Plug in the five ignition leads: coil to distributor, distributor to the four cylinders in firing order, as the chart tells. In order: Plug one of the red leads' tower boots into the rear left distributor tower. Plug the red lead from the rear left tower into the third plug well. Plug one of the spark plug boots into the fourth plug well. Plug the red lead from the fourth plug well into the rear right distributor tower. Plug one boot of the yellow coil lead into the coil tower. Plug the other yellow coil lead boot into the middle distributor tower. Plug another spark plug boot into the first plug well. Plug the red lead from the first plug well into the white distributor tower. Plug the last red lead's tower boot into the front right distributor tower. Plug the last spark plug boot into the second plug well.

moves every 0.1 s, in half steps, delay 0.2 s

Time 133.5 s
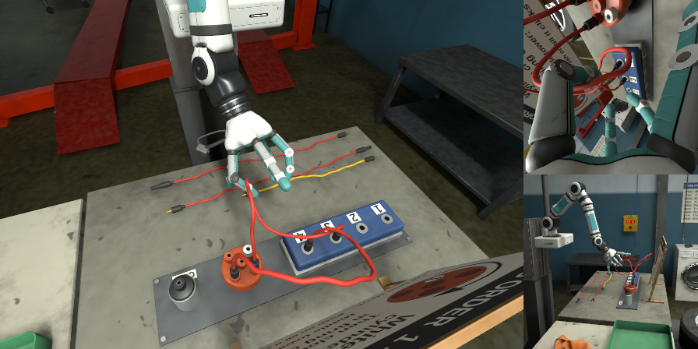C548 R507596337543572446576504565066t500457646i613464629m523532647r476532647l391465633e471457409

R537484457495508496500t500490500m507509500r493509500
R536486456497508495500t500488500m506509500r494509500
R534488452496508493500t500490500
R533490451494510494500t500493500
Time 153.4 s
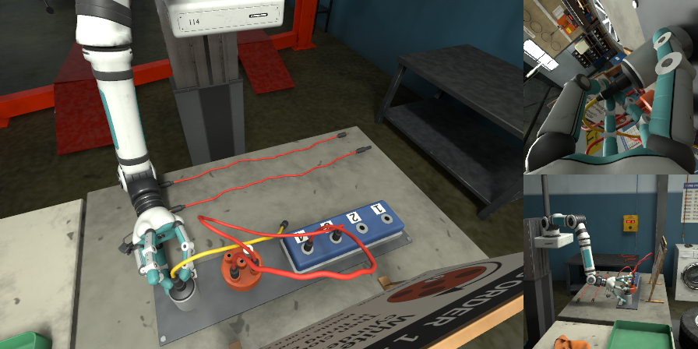C548 R461623299550524417585503552015t500482647i589471645m506513646r490512645l411471645e437512385

R499496506t500500499m501501499r499501499
R490492518t500496499i501500499m503504499r497504500l498500499
R481488533503500501500t500494500i512496494m506506501r496506501l488496493
R471480554513500506500t500495501i513496492m507505502r497505502l484495490
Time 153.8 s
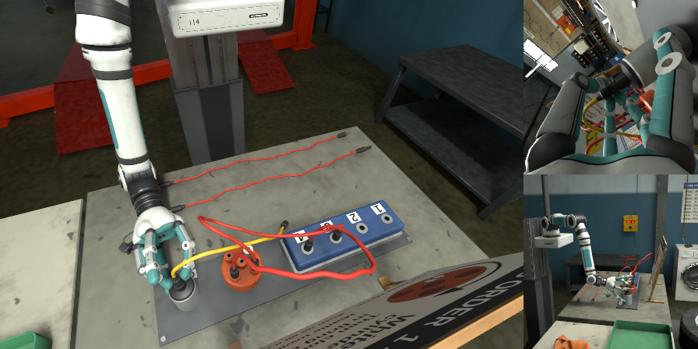C548 R460623299550524417585503552018t500481646i589471645m506514645r489513645l411471645e437512385

R463474571525500510500t500499501i513496492l485495490
R461470577533500519500i511496492m503501501l488496491
R463470576539498525500i510496492r500501500l492497493
R469472570536498522500i507498494
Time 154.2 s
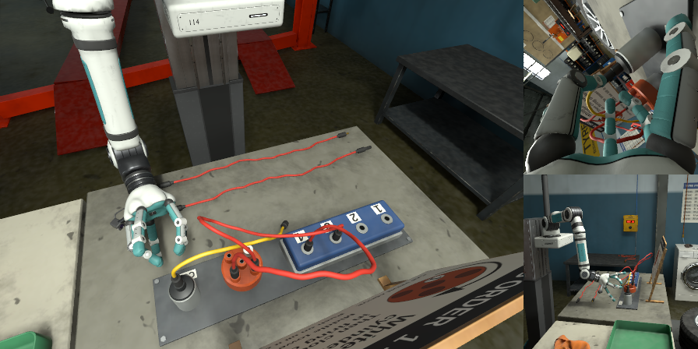C548 R453619312548538421585501552031t500476647i604467637m513519646r486518646l394466635e432500388

R474478559525498517500l497499497
R485486536514500510500
hold
R499500503
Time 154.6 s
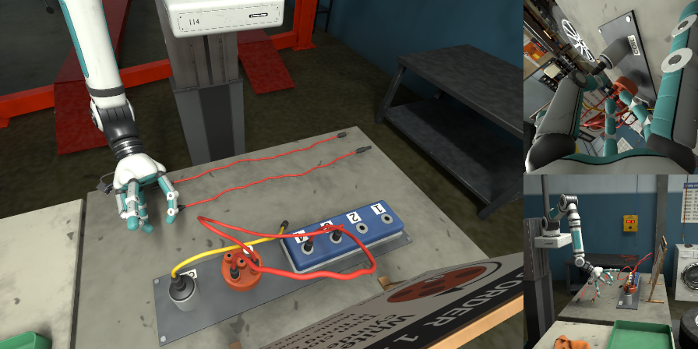C548 R447614326541560432585502553031t500477647i612464630m513519647r486519646l388463630e431480396

hold
hold
hold
R503492524
R508488550502500499500
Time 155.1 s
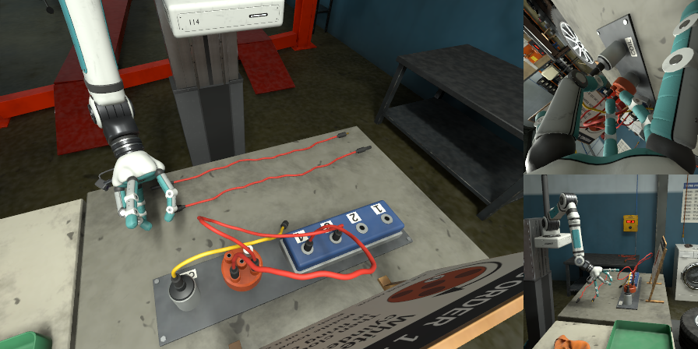C548 R446614326540562432585502553031t500477647i612464630m513519647r486519646l387463629e431478397

R512480575510504494500
R521478593521508484500
R542480596533510477500
R563486588542510473500
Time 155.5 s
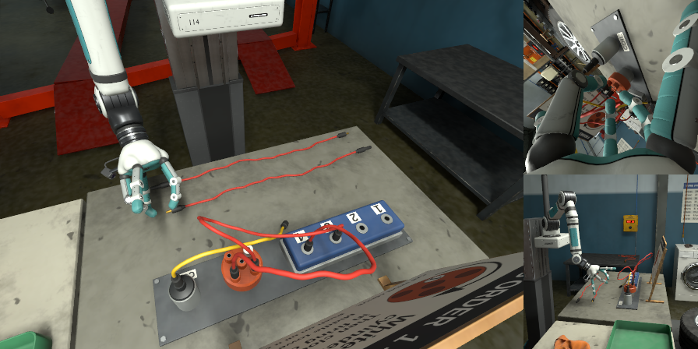C548 R448612336541563434586499552031t500477647i612464630m513519647r486519646l387463629e430473400

R578492571546506475500
R588496556545504481500
R587498544542504485500
R586500538541502490500
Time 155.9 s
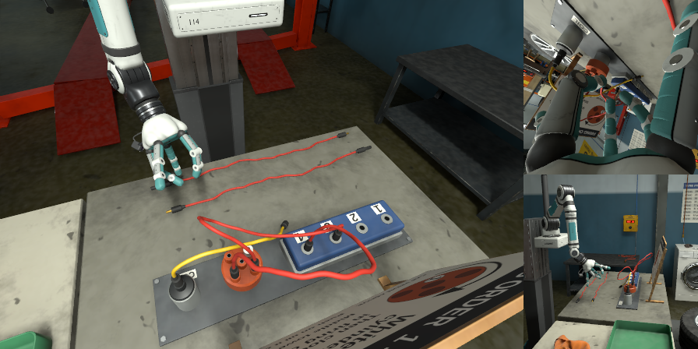C548 R462609356549573453586467539031t500477647i612464630m513519647r486519646l387463629e439463405

R585502533540502496500
R587502525535502499500
R588502515531502504500
R591504506526502507500
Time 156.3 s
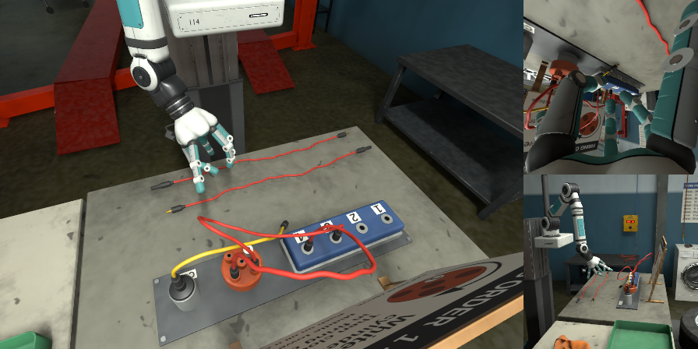C548 R482610365552581475585453524031t500477647i612464630m513519647r486519646l387463629e453460405

R596508491521502508500
R601514476516506511500
R601522462511508510500
R594532450505510508500
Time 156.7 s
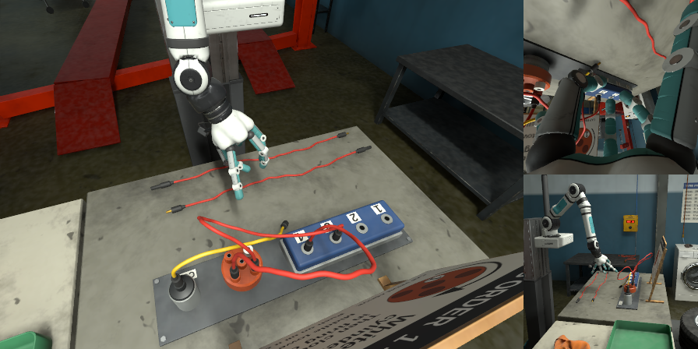C548 R500611365548587489587454515031t500477647i612464630m513519647r486519646l387463629e465460405

R563552443503510505500
R531568440501506502500
R502568447
R486560459
